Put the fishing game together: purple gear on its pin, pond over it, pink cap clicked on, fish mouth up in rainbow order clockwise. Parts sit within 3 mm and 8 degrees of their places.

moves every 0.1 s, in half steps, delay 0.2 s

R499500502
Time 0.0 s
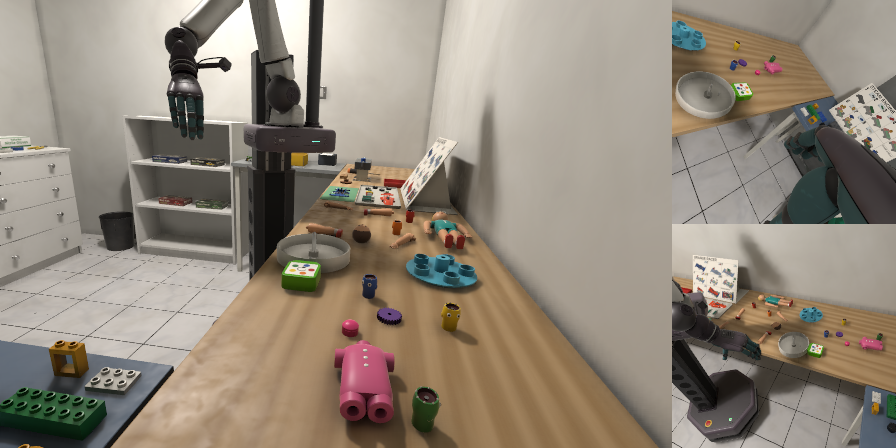C517 R416513465500600500542500409096t515488623i521606624m504606625r487607622l472604602e434400542

hold
Ri501500500r500489501l500498501
Ri502500500m501500500r500458494l502476507
Rm502500500r502437467l506446496
Rm502500500r503451448l507440468
Ri501500500l505464455
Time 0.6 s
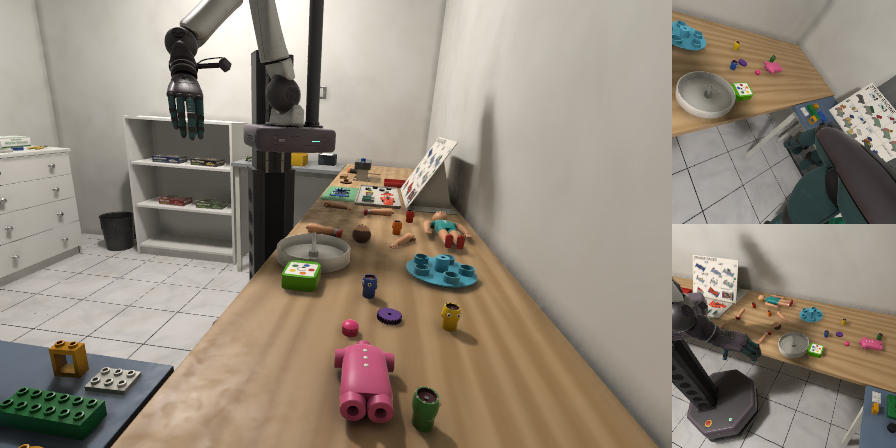C517 R416513465500600500542500409096t515488623i523605624m505606625r489548601l476560605e434400542

Rl501490466
Rl500501485
Rr500500498l500501496
Rr500501496l500501497 B500498502
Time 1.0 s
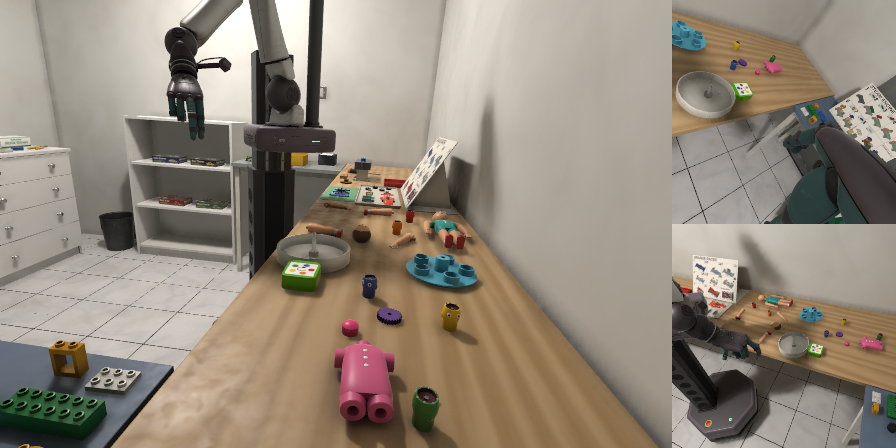C517 R416513465500600500542500409096t515488623i524605624m506606625r490539570l479538562e434400542

Rr500501496 B501492507
R500498500r500500498 B503484515
Rr500500499 B506476524
B508469532
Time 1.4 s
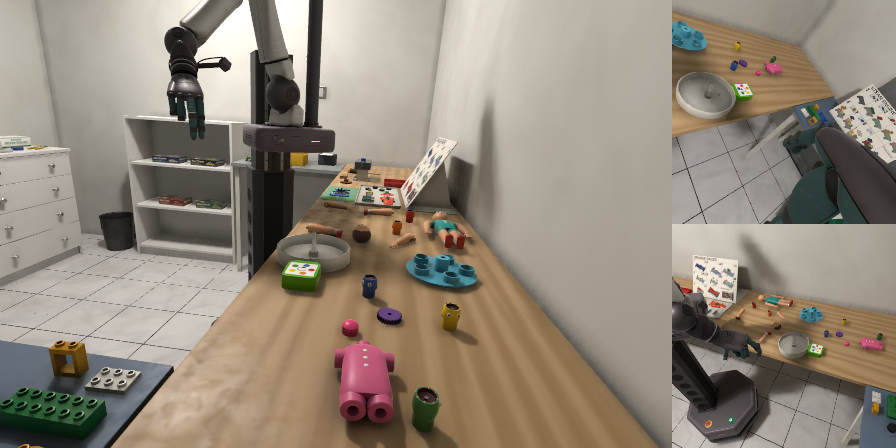C517 R416513462500600500545500411096t515488623i524605624m506606625r490540567l478539559e432400540

B509461539
B510455545
B512449551
B514444556
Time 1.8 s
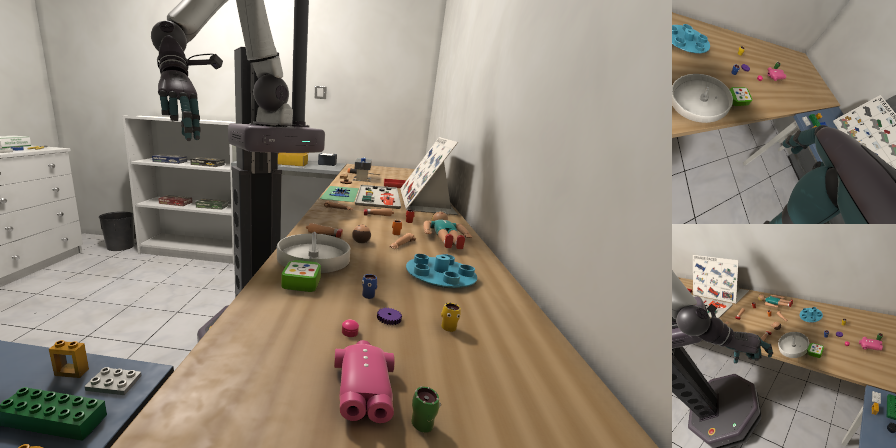C517 R416512450500600500553500415096t515488623i524605624m506606625r490540566l478539559e424400529

B515439561
B516435565
B518432569
B519430571
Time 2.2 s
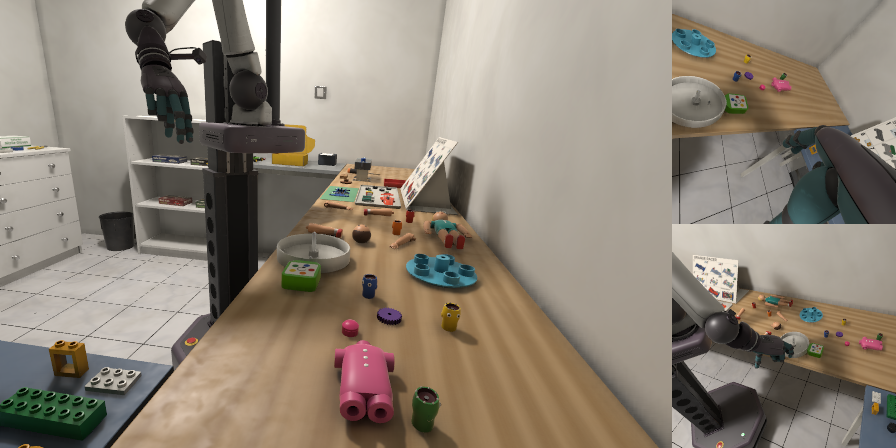C517 R419513430500600500567500426096t515488623i524605624m506606625r490540566l478539559e412400509

B519429572
B519428573
B519428573
B518429571
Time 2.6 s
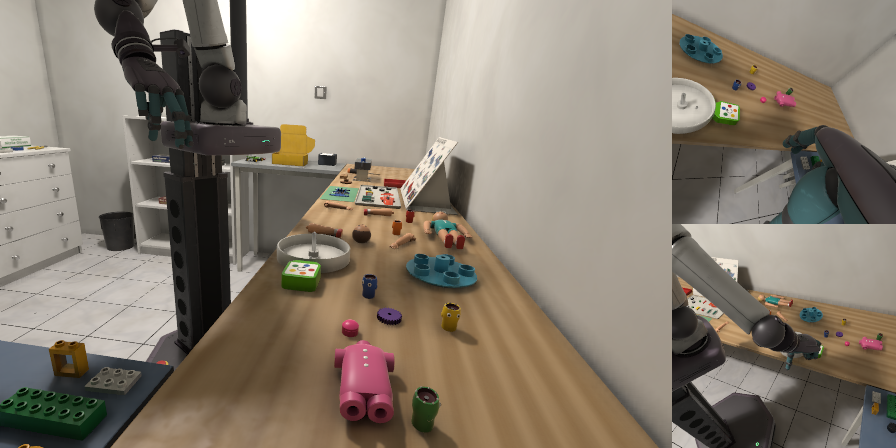C517 R427513406500600500581500442096t515488623i524605624m506606625r490540566l478539559e404400482

B517432569
B517435566
B516439562
B514443557
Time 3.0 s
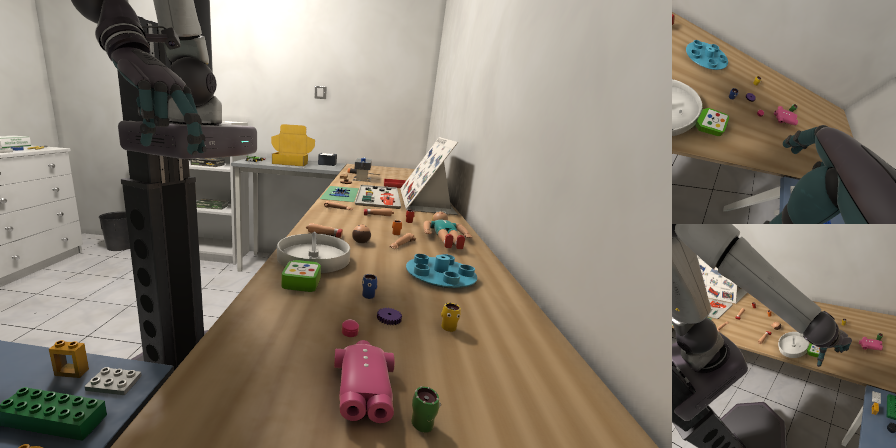C517 R439513385500600500591500459096t515488623i524605624m506606625r490540566l478539559e402400455

B512448552
B511454547
B509461540
B507468533
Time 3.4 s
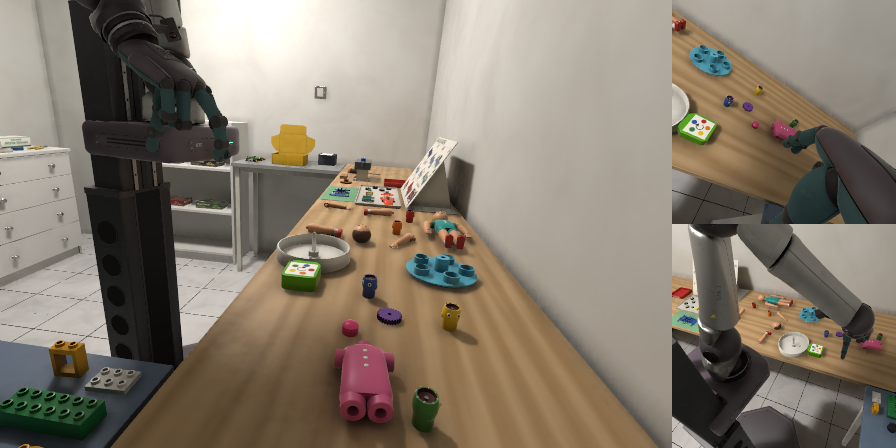C517 R452513370500600500597500475096t515488623i524605624m506606625r490540566l478539559e403400435

B505475525
B504482517
B502490509
hold
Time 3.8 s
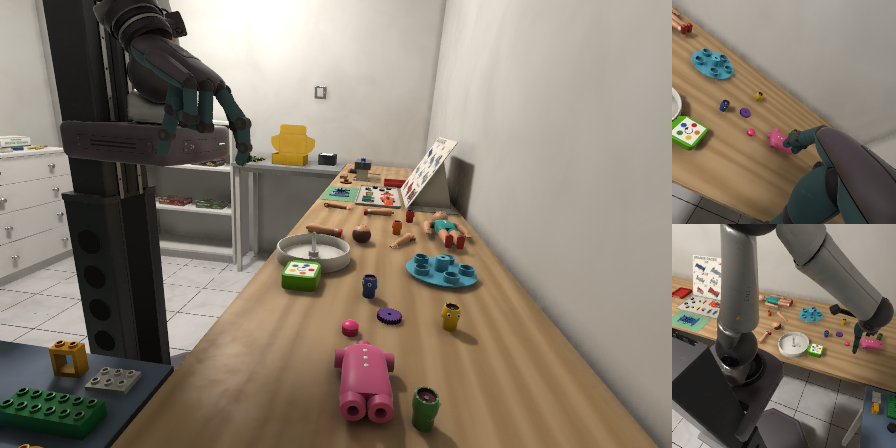C517 R458513365500600500598500482096t515488623i524605624m506606625r490540566l478539559e405400425

hold
hold
hold
hold
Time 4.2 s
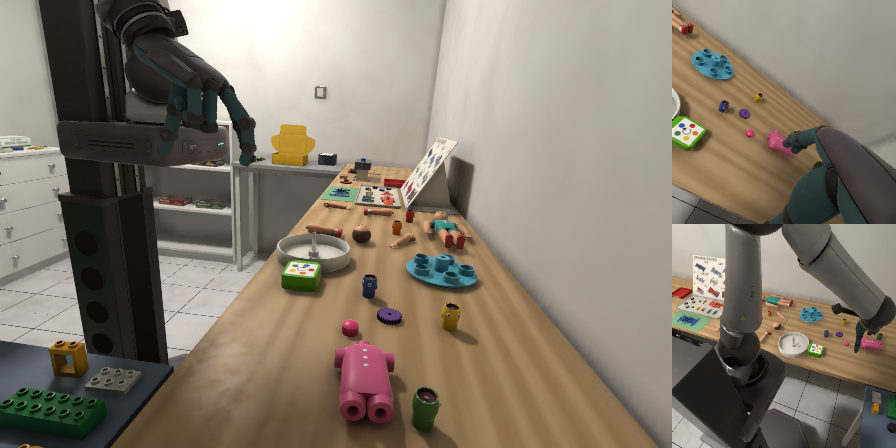C517 R458513365500600500598500482096t515488623i524605624m506606625r490540566l478539559e405400424

R524512505t500511501i500485501m500488500
R549526510
R580544517t500513501i500488500m500488500
R601554519t500512500i500491500m500488500
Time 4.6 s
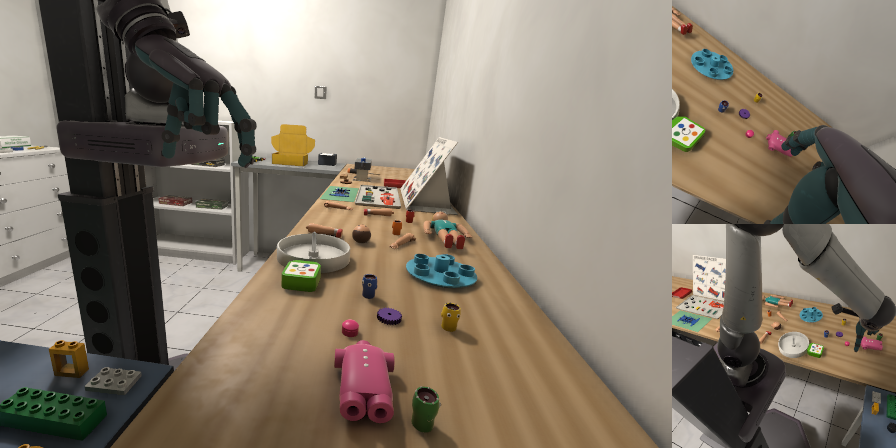C517 R463515366500600500598500482080t515498624i524591626m506595625r490540566l478539559e406400422

R612562522t500511500i500495500m500489500
R618562524t500504500i500496500m500495500
R618564524i500499500
R618562524498498499500t500509500i500494500m500496500r500501499l501500499
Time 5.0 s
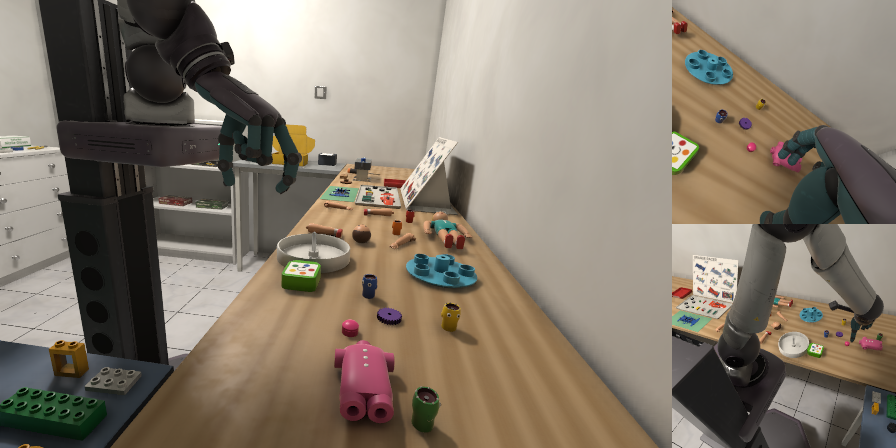C517 R480524368499600501598501482061t515509624i524585625m506584625r490540566l478539559e414405412

R618564524t500502500i500499500m500499500r500501500l501500500
R619562522t501511499i500494500m500493499r500500499l500500499
R618564524t500497500i500502500m500501500r500500501l500500501
R616564524
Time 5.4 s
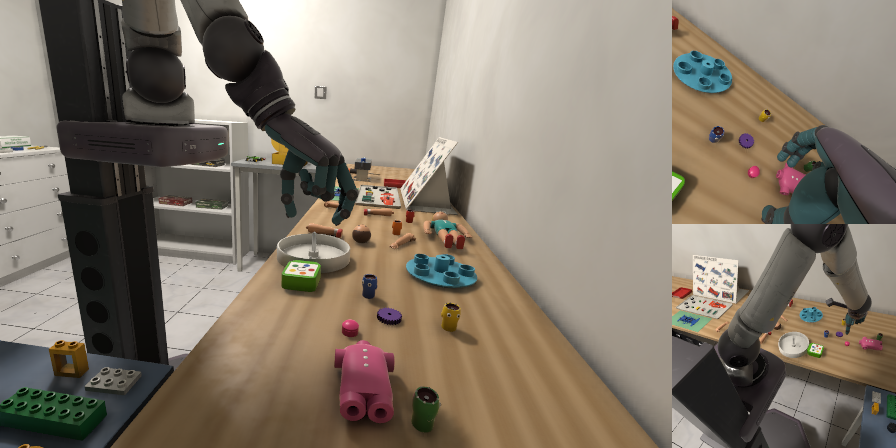C517 R500535372499600500599501483052t515514624i524581626m506581625r490541566l479539559e426414403

R612570522
R605578520
R585590517
R563598512
